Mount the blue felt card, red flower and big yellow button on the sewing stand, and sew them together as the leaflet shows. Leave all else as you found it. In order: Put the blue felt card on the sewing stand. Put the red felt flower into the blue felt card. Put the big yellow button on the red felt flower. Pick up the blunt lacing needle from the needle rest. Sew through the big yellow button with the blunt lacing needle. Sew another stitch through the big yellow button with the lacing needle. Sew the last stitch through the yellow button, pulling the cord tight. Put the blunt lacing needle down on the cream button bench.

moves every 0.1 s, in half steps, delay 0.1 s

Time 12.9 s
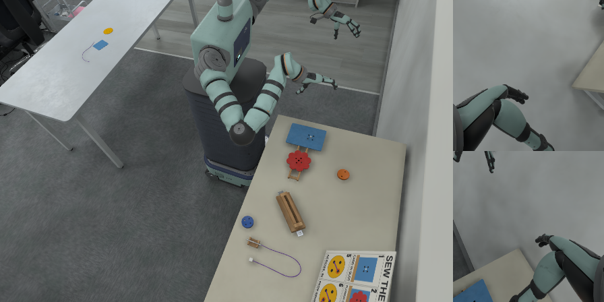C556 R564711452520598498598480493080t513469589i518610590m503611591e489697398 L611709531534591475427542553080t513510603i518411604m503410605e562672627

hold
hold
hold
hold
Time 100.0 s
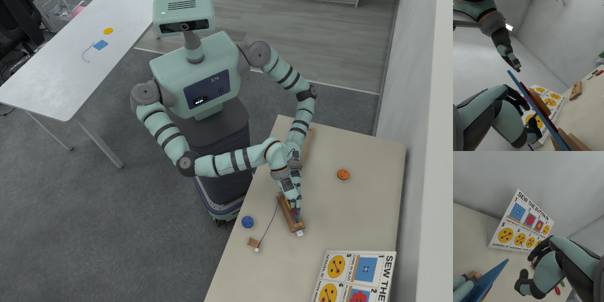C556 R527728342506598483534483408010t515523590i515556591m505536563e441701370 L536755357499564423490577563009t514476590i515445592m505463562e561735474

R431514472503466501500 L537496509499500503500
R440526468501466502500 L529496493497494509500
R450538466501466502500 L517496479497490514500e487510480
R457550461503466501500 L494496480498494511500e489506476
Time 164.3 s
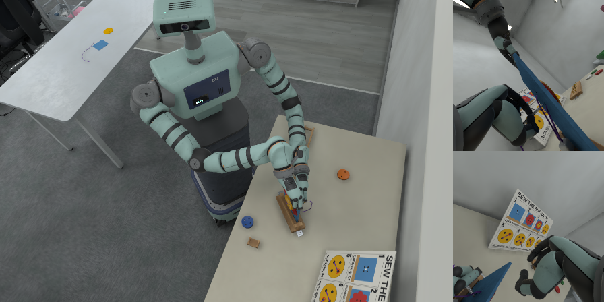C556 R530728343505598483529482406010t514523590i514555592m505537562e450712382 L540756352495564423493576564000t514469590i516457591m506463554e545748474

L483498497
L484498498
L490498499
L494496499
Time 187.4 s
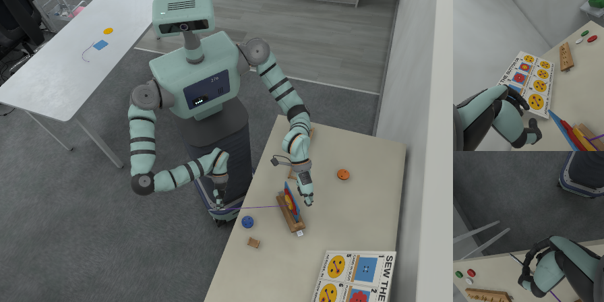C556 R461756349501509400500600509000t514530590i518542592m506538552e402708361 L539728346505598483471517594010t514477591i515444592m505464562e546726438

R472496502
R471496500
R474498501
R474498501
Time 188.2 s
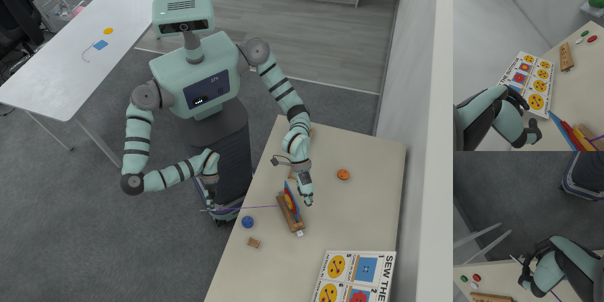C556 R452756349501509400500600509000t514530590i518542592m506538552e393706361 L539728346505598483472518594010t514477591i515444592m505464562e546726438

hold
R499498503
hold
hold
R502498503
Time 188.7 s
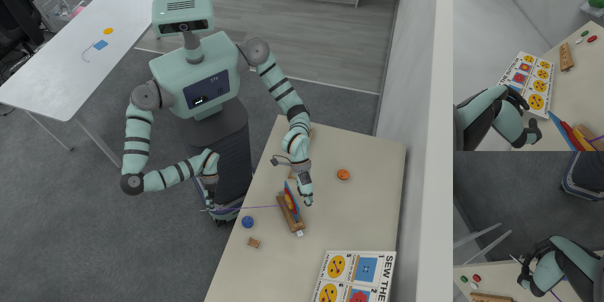C556 R452756349501509400500600509000t516530590i518542592m506538552e393706361 L539728346505598483472517594010t514477591i515444592m505464562e546726438

hold
hold
hold
R511492502503506486500
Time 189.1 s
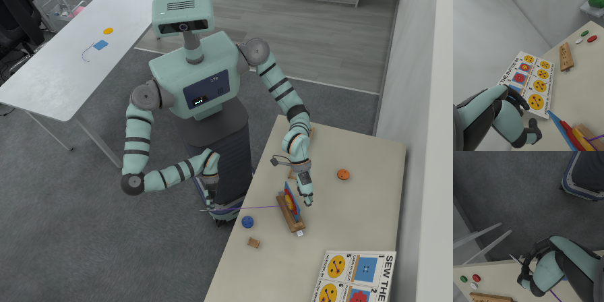C556 R453756349501509400500600509000t516530590i518542592m506538552e394707361 L539728346505598483472518594010t514477591i515444592m505464562e546726438

R524486500505512472500
R529484500507514467500
R530484502509514467500
R530484502508514468500
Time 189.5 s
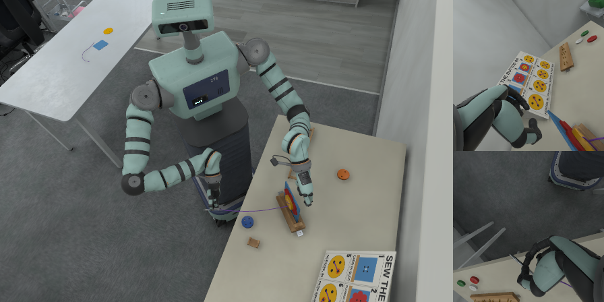C556 R457754349495513401517598512000t516530590i518542592m506538552e394707361 L539728346505598483472518594010t514477591i515444592m505464562e546726438

R529484500507514467500
R529484500507512467500
R527484501508512468500
R527486501508514468500
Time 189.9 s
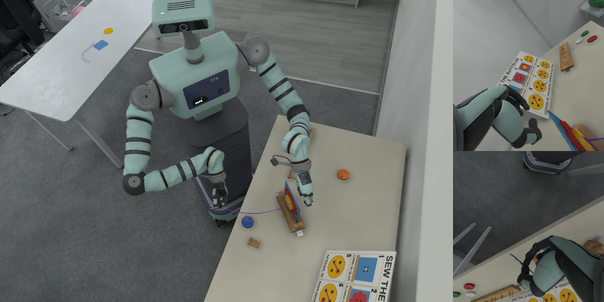C556 R463752349489521403543589515000t516530590i518542592m506538552e395707361 L539728346505598483472517594010t514477591i515444592m505464562e546726438

R527486501507514467500
R527484501507512467500
R529484500507512467500
R527486501508512468500
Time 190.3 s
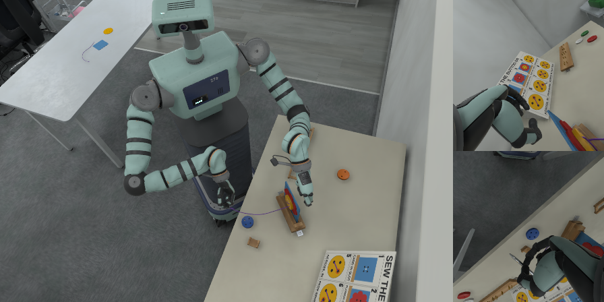C556 R469749348485531406565575514000t516530590i518542592m506538552e395709361 L539728346505598483472517594010t514477591i515444592m505464562e546726438

R524488500508512468500
R524488500507514467500
R526488499507514467500
R524490500508512466500
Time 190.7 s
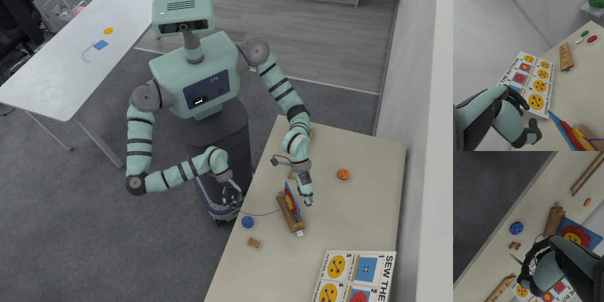C556 R475748348484540410582556510000t516530590i518542592m506538552e396712362 L539728346505598483472517594010t514477591i515444592m505464562e546726438

R524492500507512467500e501512504
R524492500508514468500
R523492502508514468500
R523494502507512467500
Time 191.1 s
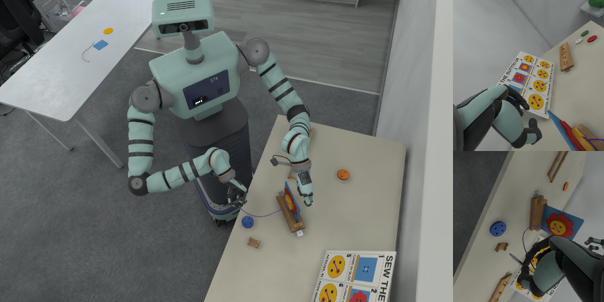C556 R481747348486550414594533503000t516530590i518542592m506538552e396715364 L539728346505598483472517594010t514477591i515444592m505464562e546726438

R523496502507512467500
R522494500507514467500
R520496501508514468500
R520496501508512468500
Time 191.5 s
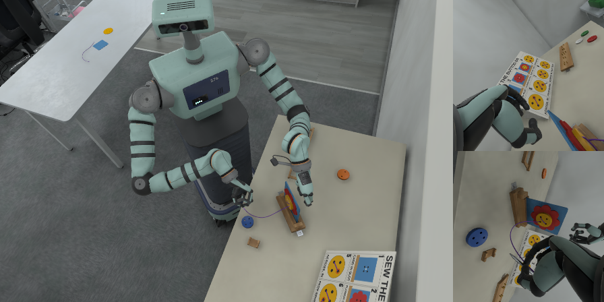C556 R487746348491558419600508494000t516530590i518542592m506538552e397721367 L539728346505598483472518594010t514477591i515444592m505464562e546726438

R520498501507512467500
R519498499507514467500e506522516
R520498501507514467500
R520498501507514467500
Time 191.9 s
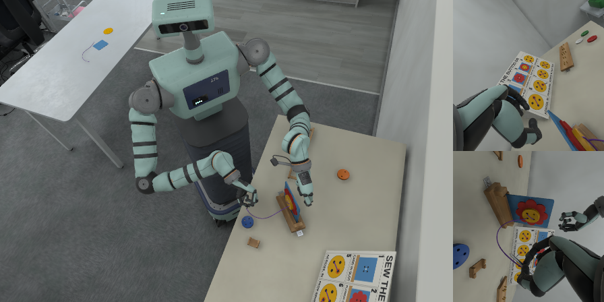C556 R491746347497564423597484483000t516530590i518542592m506538552e398727370 L539728346505598483472518594010t514477591i515444592m505464562e546726438

R520498501507512467500
R520500501508512468500
R520500501508514468500
R521498503507514467500e516524523
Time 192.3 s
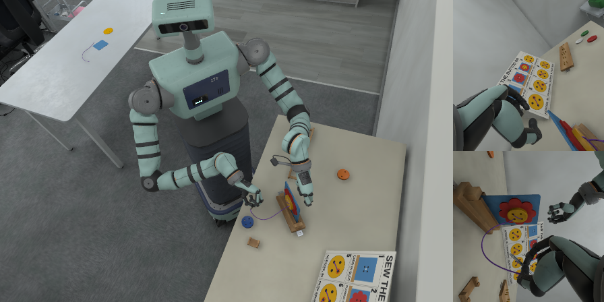C556 R496747347506569428588462472000t516530590i518542592m506538552e400733376 L539728346505598483472517594010t514477591i515444592m505464562e546726438

R519500504505514468500e517524522
R519500504507514467500e520526525
R521500503507514467500
R522500504507512467500
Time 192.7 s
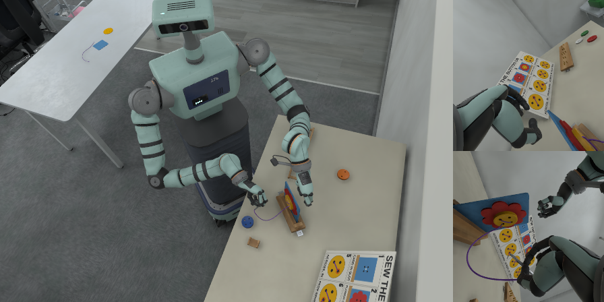C556 R501748348516570430572444460000t516530590i518542592m506538552e404739381 L539728346505598483472517594010t514477591i515444592m505464562e546726438

R522502507508512468500
R522502507508514468500
R523502509507514467500
R523502509507514467500e533514531
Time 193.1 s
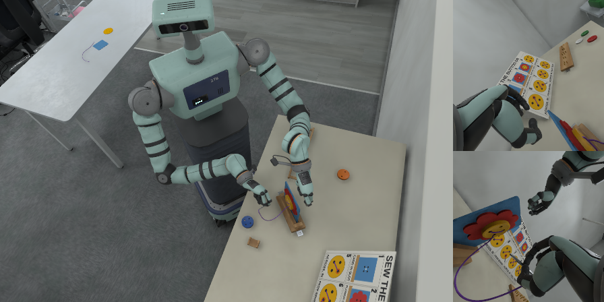C556 R507749348526569433552431449000t516530590i518542592m506538552e409745389 L539728346505598483472517594010t514477591i515444592m505464562e546726438

R523504509508514468500e535510530
R524504510506514469500e534510533
R521502510505512472500
R512500507504508481500
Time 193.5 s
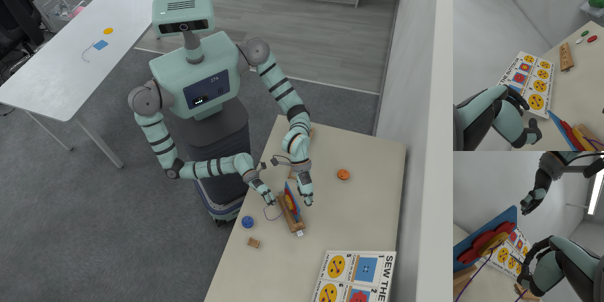C556 R513750350536565433528424441000t516530590i518542592m506538552e416748396 L539728346505598483472518594010t514477591i515444592m505464562e546726438

R504498502
hold
hold
hold
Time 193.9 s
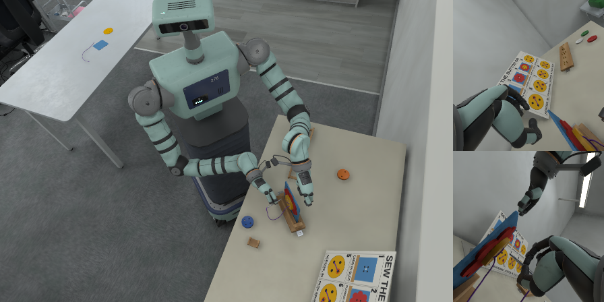C556 R515750351539563433519423439000t516530590i518542592m506538552e419749399 L539728346505598483472518594010t514477591i515444592m505464562e546726438

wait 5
R496496501
hold
hold
hold
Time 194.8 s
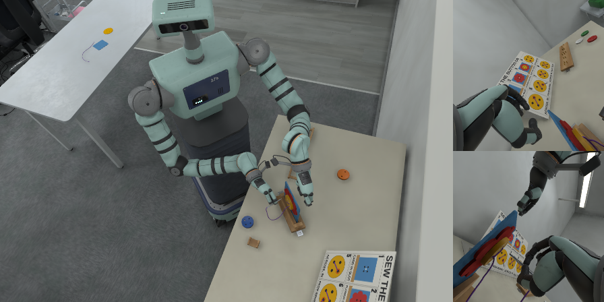C556 R515750351539563433519423439000t516530590i518542592m506538552e419749399 L539728346505598483472518594010t514477591i515444592m505464562e546726438

hold
R506498501502512499500
R511498502502524499500
R511498502502522499500e548494521
R509496503502514499500e532490505
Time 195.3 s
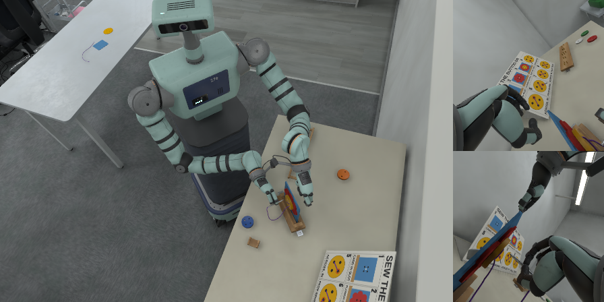C556 R516750350532564430512424436000t516530590i518542592m506538552e424749403 L539728346505598483472517594010t514477591i515444592m505464562e546726438

R505496504500508500500e519490497
R502496503e510492493
Re504496495
hold
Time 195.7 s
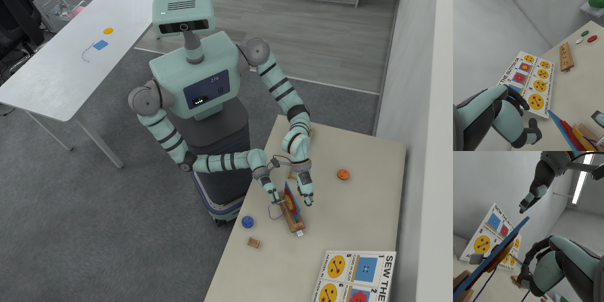C556 R518750351528564428508424436000t516530590i518542592m506538552e428747403 L539728346505598483472518594010t514477591i515444592m505464562e546726438

hold
hold
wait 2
R498498501501498497500
R501498502
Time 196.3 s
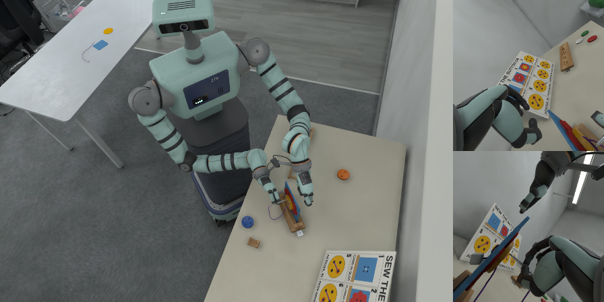C556 R518750351528564428508424435000t516530590i518542592m506538552e428747403 L539728346505598483472518594010t514477591i515444592m505464562e546726438

R502498503501498494500t502509495
R501498504501498494500
R502498503501498497500
R504498502
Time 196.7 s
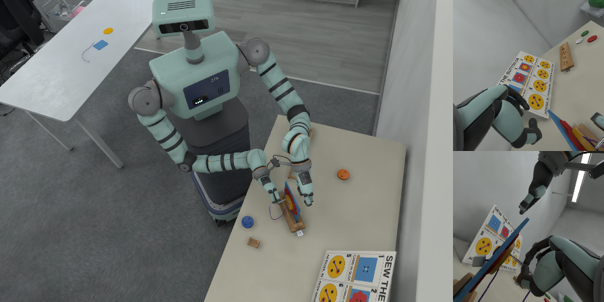C556 R518750351531564429507424435000t516530590i518542592m506538552e428747403 L539728346505598483472518594010t514477591i515444592m505464562e546726438

R505498504
R508496504e508490490
R511496505e512488485
R512496507e512488489
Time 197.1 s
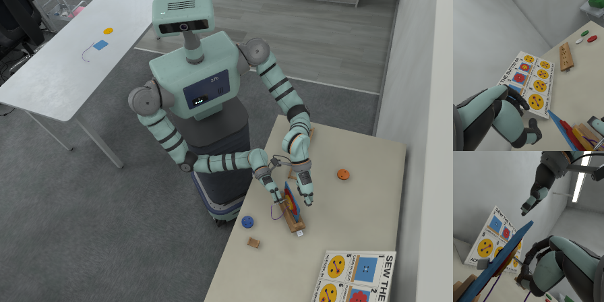C556 R520750352532563429507424435000t516530590i518542592m506538552e429746402 L539728346505598483472518594010t514477591i515444592m505464562e546726438

R512494507e513490491
R512494507e512488492
R510496508e512488492
R509496506e512488492
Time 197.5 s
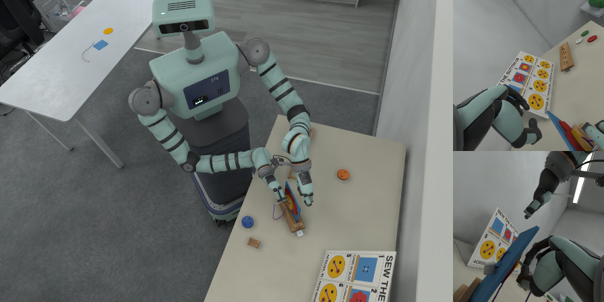C556 R523750353532563429507424435000t516530590i518542592m506538552e432744400 L539728346505598483472518594010t514477591i515444592m505464562e546726438

R505498504e509492492
R501496502e503492491
hold
hold
